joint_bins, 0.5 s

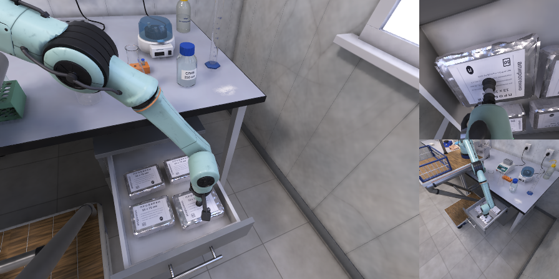R joints 112 107 7 40 -13 34 -103, -11 -631 523, 0 0 -100, 0 100 0, 0. Camera -319 -460 1213, 60 -34 -72, -40 -91 10

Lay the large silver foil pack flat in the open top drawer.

128 128 127 128 128 128 130 255
